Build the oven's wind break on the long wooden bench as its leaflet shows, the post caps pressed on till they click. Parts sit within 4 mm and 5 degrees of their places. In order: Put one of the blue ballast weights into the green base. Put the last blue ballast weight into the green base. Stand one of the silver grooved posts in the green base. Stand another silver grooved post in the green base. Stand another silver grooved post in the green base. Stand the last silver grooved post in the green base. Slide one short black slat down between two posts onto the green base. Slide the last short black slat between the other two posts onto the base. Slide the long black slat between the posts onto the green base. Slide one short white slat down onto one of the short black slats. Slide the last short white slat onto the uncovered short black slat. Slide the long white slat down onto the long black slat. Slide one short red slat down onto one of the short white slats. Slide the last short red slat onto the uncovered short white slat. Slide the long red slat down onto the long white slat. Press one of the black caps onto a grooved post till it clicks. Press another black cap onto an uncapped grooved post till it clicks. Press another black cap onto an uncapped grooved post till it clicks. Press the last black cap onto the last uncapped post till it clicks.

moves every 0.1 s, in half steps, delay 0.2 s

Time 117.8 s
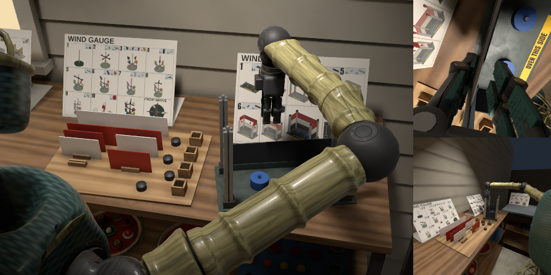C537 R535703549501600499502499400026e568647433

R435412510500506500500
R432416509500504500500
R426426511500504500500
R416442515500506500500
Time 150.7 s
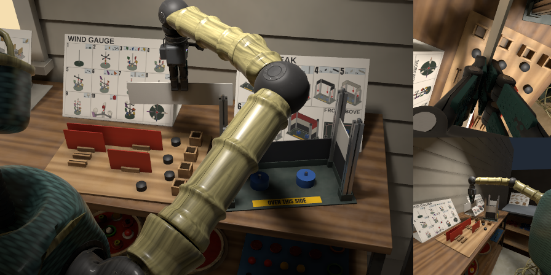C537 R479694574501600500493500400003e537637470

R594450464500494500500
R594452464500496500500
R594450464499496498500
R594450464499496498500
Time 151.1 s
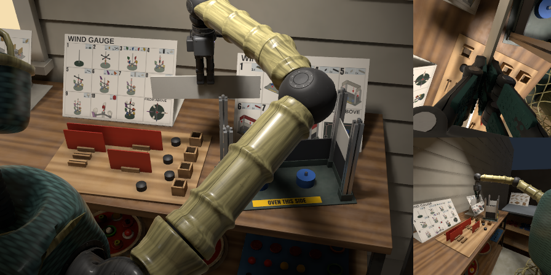C537 R497685567500600499496499400003e547635458

R594452464499494498500
R594452464500494500500
R591452463500496500500
R591450463499496498500
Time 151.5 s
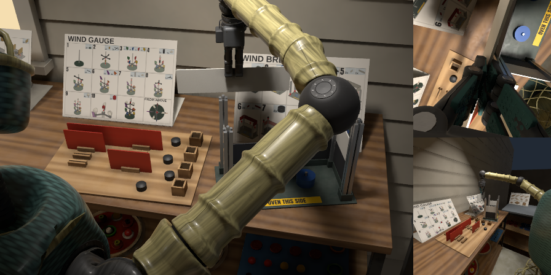C537 R517674559500600499500499400003e555633446

R594450464499496498500
R590454466500494500500
R582476467
R570500472499496498500
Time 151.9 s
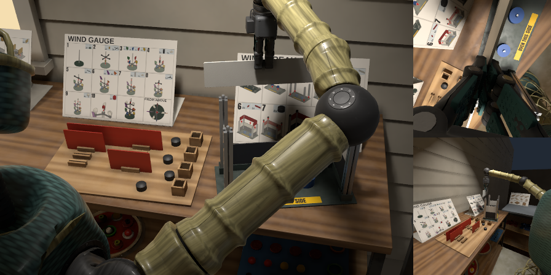C537 R540664551500600499505499400003e560632436

R541518485
R514524496
R497516499
hold
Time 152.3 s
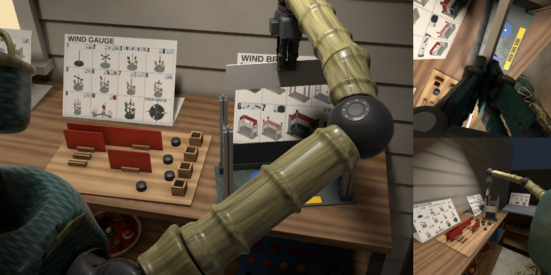C537 R547668548500600499506499400003e564634431

hold
hold
hold
R498502501
R497506499498500501500
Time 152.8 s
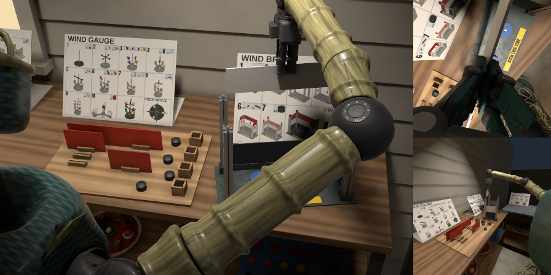C537 R547668547501600499506499400003e564635431

R497510499
R498510501
R500508500
R499506498
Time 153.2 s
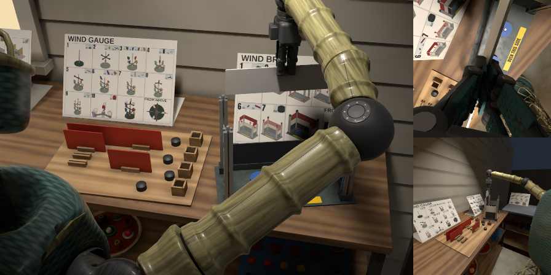C537 R547670548500600498506498400003e564636431

R499508498
R497508499
R498508501
R498506501e504510502
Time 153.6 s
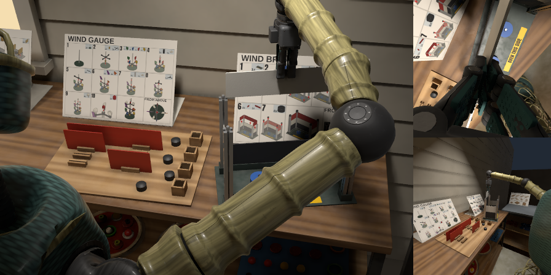C537 R547672547500600498506498400003e565636431

R499504498
hold
hold
hold
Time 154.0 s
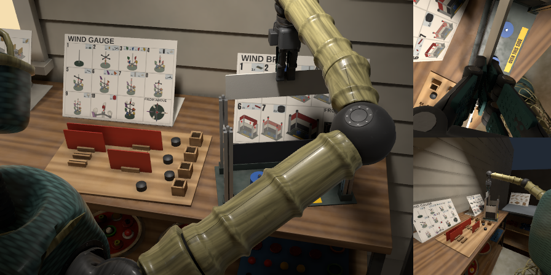C537 R547674547500600498506498400003e565638431

R498510501
R498524501
R498544501
R500558500
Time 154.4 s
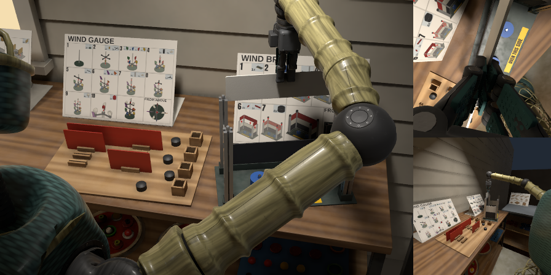C537 R547676547500600498506498400003e566639431

R499566498
R497566499
R497566499
R500564500
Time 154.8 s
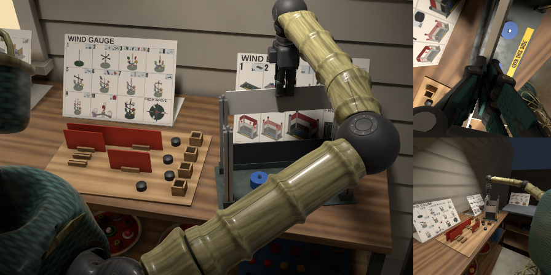C537 R547692547500600498506498400003e568644430

R500558500
R497550499
R497538499
R499532498
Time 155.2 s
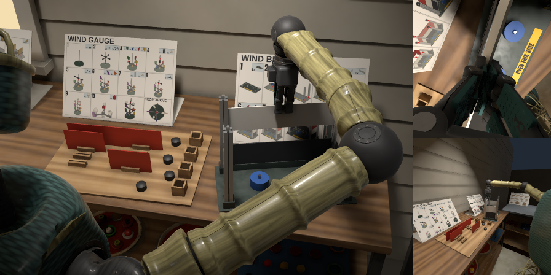C537 R547703547500600498506498400003e570649430

R500528500
R500526500
R497524499
R497520499
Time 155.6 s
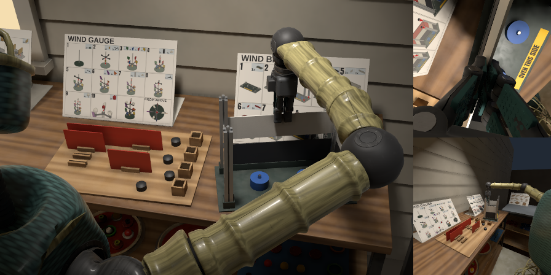C537 R547710547500600498506498400003e571652430

R500510500
R500502500
hold
hold
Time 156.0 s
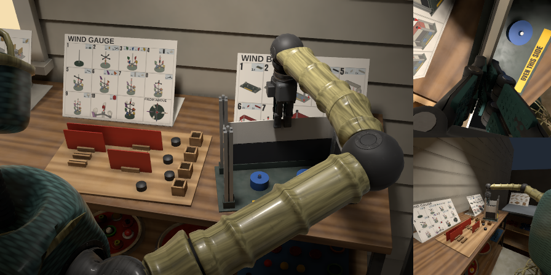C537 R547713547500600498506498400003e571653430

R498498501499500498510
hold
R497498499500500500500
hold
hold
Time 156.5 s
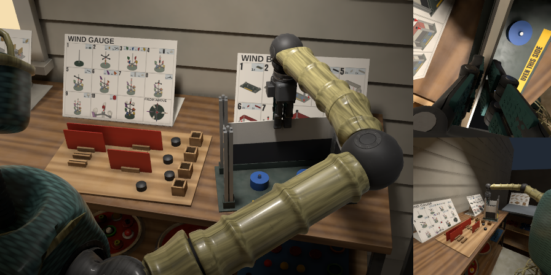C537 R547713547501600498506498400016e571653430

hold
R500486500
R498466501
R493438500e494482499
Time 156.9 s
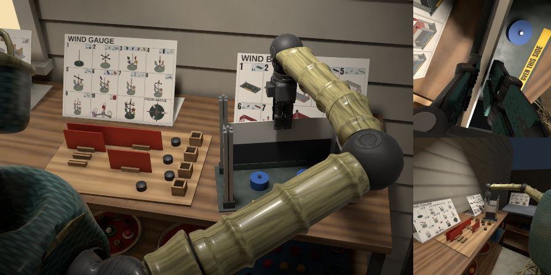C537 R547713547500600498506498400016e571652430

R483418499500500500510
R458412499500502500500
R430418499500504500500
R411428499499506498500
